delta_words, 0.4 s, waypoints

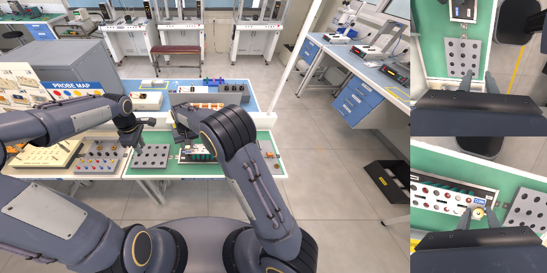R -87 601 437, 0 100 0, -95 0 -32, 34. L -271 511 368, 0 100 0, 0 0 -100, 30. Base. Head 0 50. Camera 697, 0 77 64, 100 0 0

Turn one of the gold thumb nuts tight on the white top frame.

R up 1 away 1 ccw 54 L right 0 B500500500
